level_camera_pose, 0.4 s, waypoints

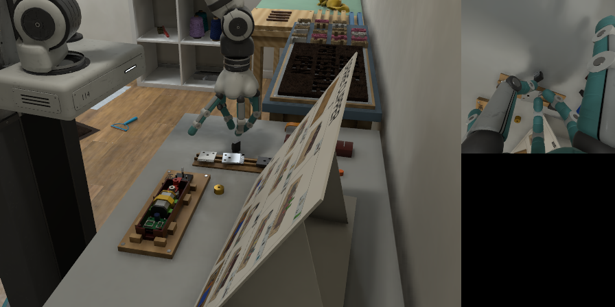R 13 492 994, -1 100 -1, 73 0 -69, 20, tips 0 -15 146, 112 -36 130, 10 13 146, -13 19 146, -112 -37 129. Base. Camera 1364, 0 50 87, 100 0 0
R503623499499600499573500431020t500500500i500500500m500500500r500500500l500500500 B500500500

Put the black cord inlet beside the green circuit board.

R504623499500600500571500430020t500497502i501500500m501501501r503496501l500501500
